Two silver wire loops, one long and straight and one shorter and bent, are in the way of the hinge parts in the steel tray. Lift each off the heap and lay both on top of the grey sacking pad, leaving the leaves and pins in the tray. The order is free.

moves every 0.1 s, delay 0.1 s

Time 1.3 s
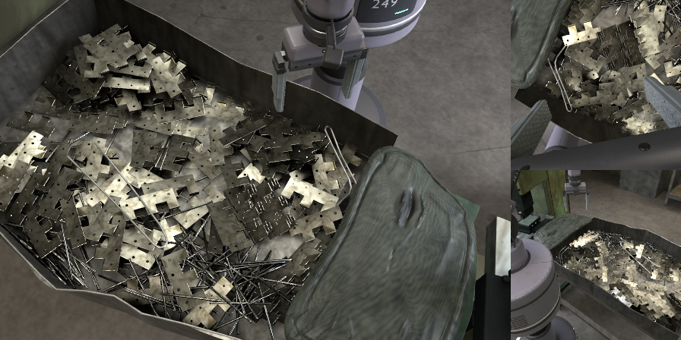C559 R523666383500600500403500477110e547555446

hold
R500502500
R500506500e500506500
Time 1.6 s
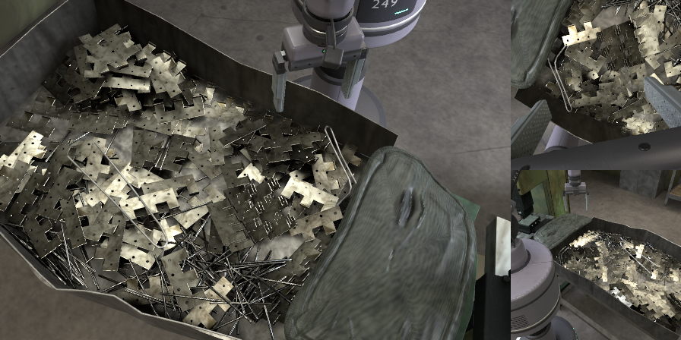C559 R523666383500600500403500477110e547555446

R500512500e500513501
R500518500e500519501
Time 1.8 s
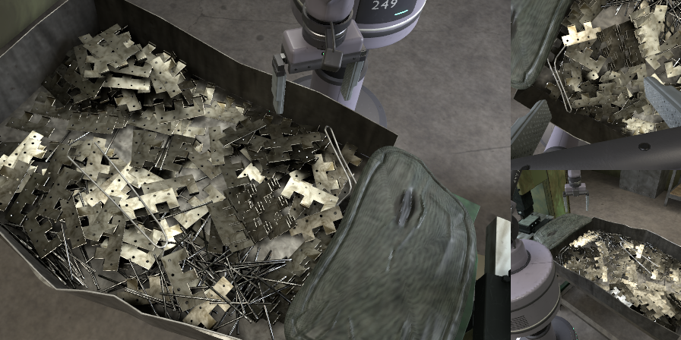C559 R523669383500600500403500477110e547557446

R500523500e500522499
R500527500e499523498
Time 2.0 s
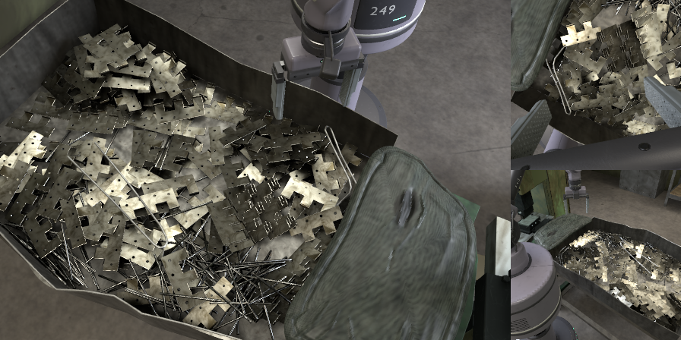C559 R523674383500600500403500477110e547562446

R500525500e500522499
R500521500e500521500
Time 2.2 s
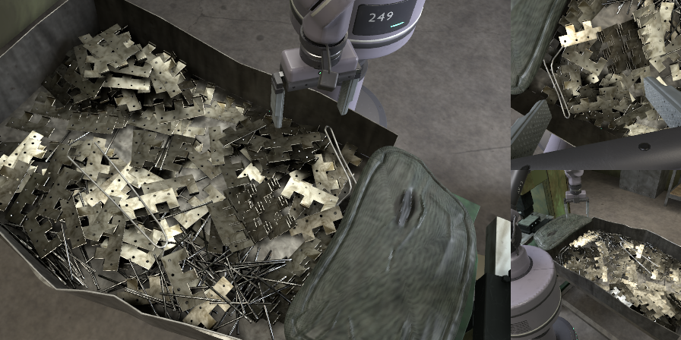C559 R523680383500600500403500477110e546567445

R500519500e500520501
R500520500e500520500
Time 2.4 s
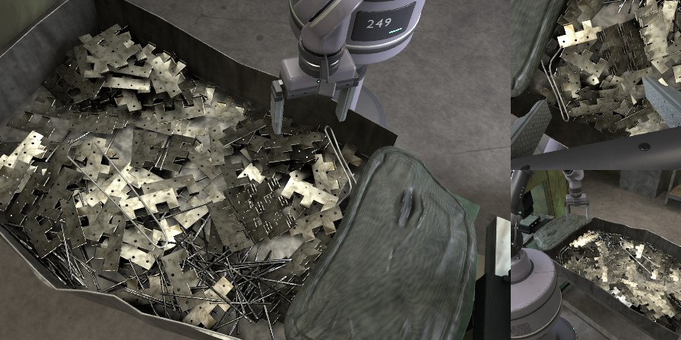C559 R523684383500600500403500477110e546572446

R500520500e500520500
R500520500e500520500
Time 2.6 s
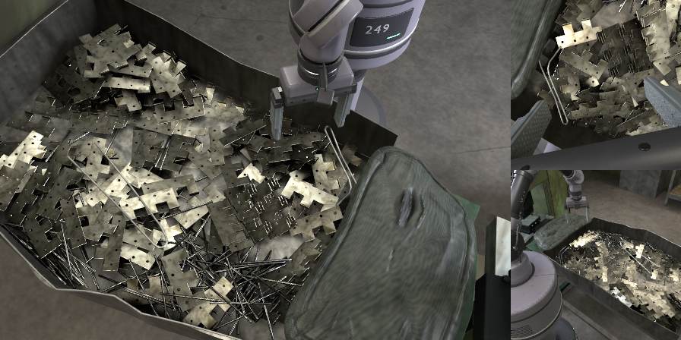C559 R523689383500600500403500477110e546576446

R500520500e500520500
R500520500e500520500
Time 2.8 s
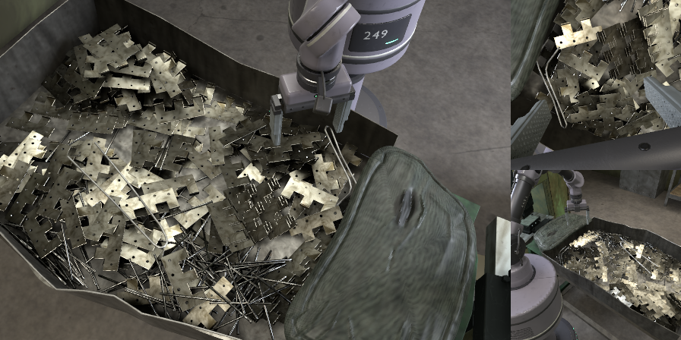C559 R523693383500600500403500477110e546581446

R500520500e500520500
R500519500e500520501
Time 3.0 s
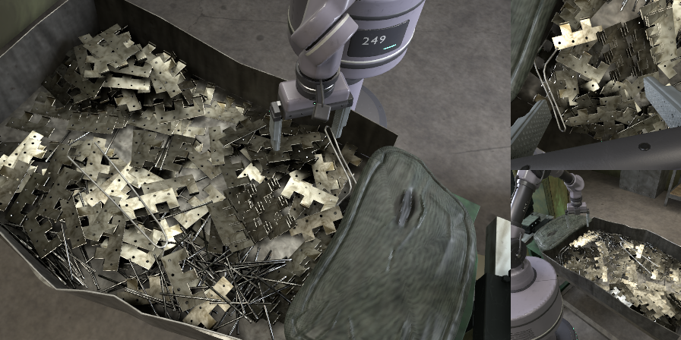C559 R523697383500600500403500477110e546585446

R500520500e500521500
R500519500e500520500
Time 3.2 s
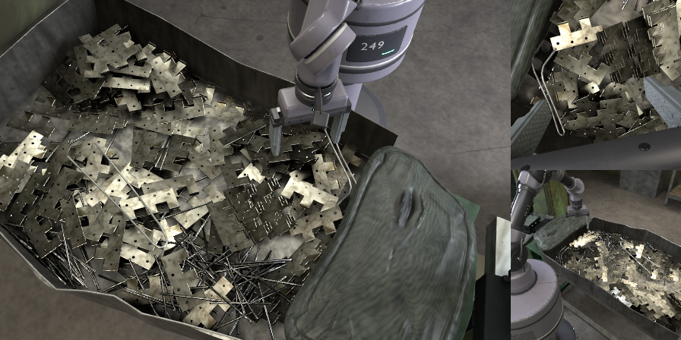C559 R523702383500600500403500477110e546590446

R500515500e501518502
R500509500e501513502
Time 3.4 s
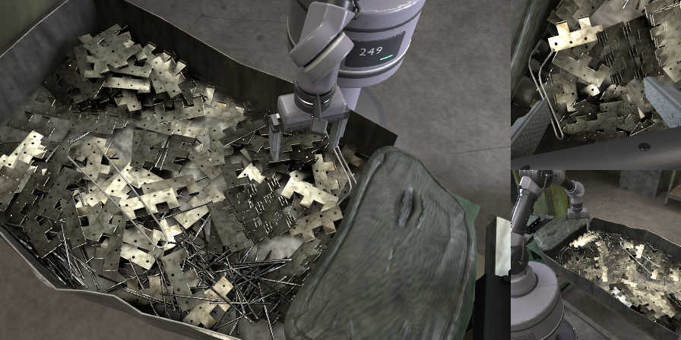C559 R523705383500600500403500477110e547594446

hold
R500501500
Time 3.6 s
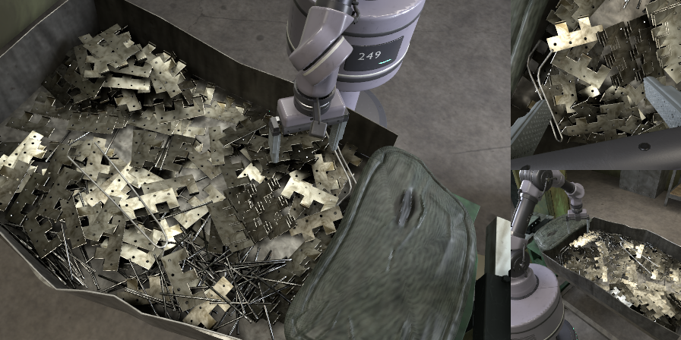C559 R523706383500600500403500477110e547595446

hold
hold
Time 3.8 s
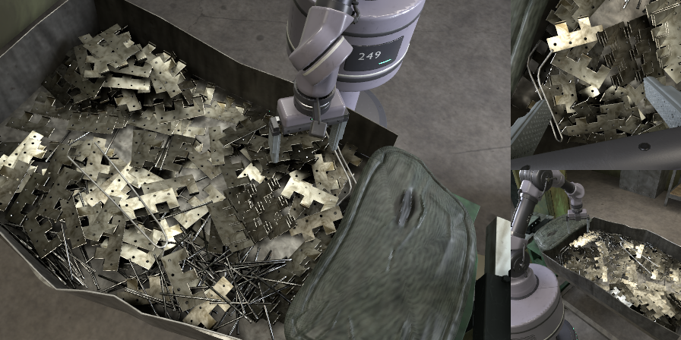C559 R523706383500600500403500477110e547595446

hold
R493502501499499500496
R484503502498498501488
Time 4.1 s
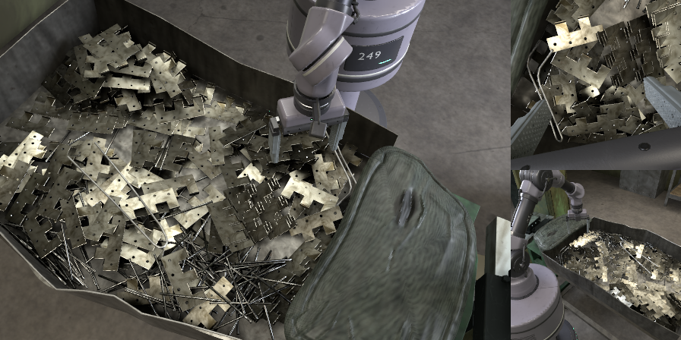C559 R523706383500600500403500477110e546595446

R474504504498496502500
R465506505497495503486
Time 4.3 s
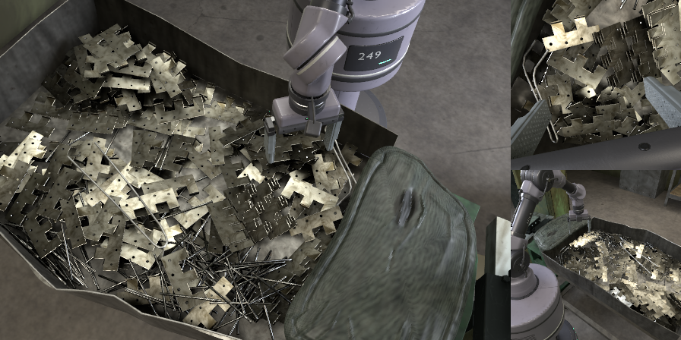C559 R518707384499600498403499475098e544596447

R457507505496494503500
R451508506495493504489
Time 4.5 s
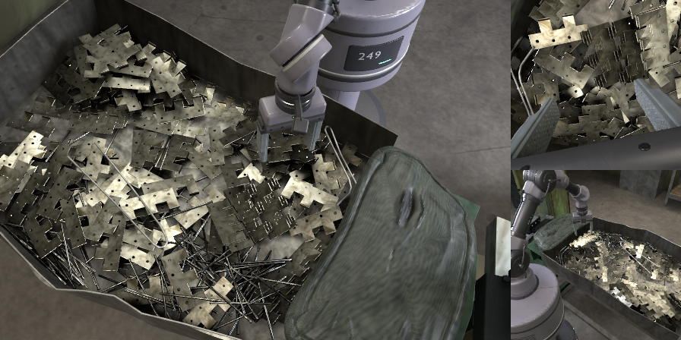C559 R510709385497600496405496471088e540597448

R449508507495493504500
R448508507495493504489
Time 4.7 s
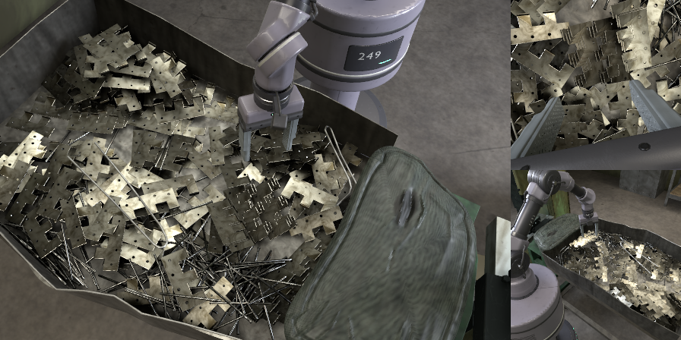C559 R499710387495600492406493465077e534598449

R448508506495493505500
R448509506495493506489
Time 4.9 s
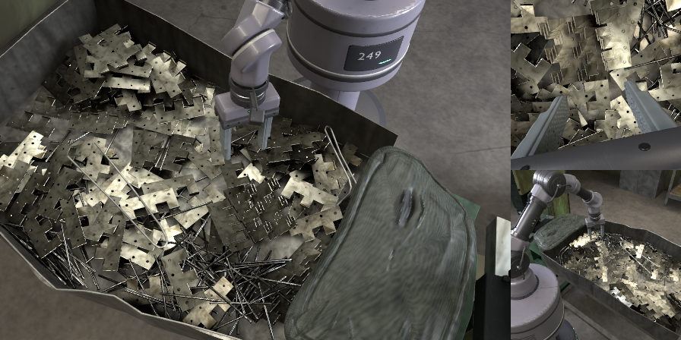C559 R488712389494599488409489461066e529600451

R448508506495493506500
R448508507495493505489
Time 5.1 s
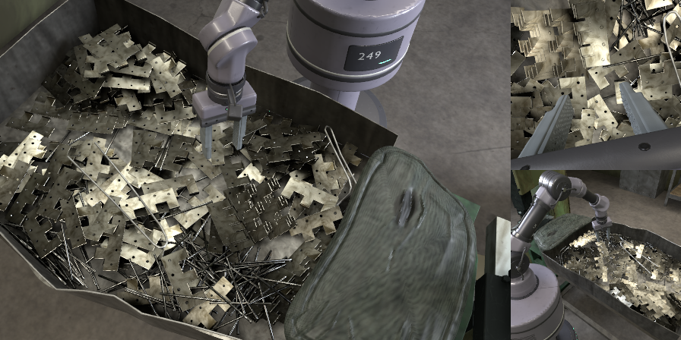C559 R476714390491598484411485456055e524603452

R448508507495493505500
R448508506495493506489
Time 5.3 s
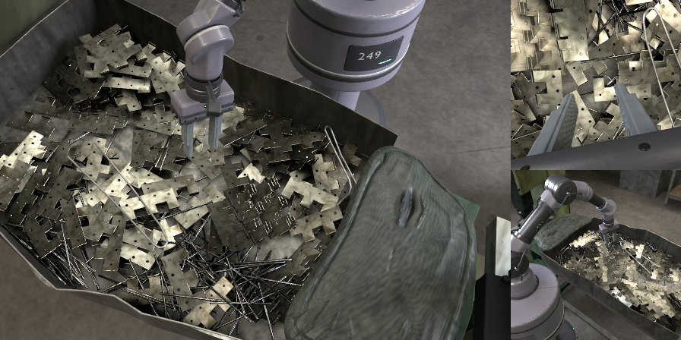C559 R465716392489597480415480452044e518607454

R448509506495493506500
R449511505495494506493
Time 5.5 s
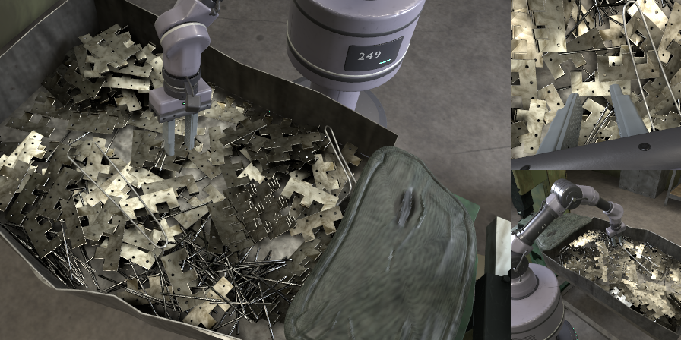C559 R454718393486596476418475448033e512612455

R454520501496495505500
R461528496497496505500
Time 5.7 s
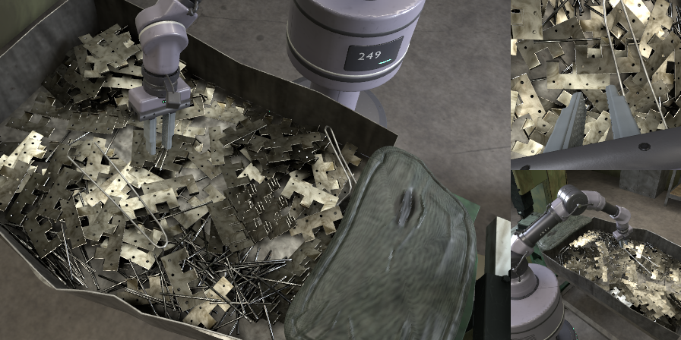C559 R443720395484595473422471445026e507619456

R473532492498497504500
R484530491
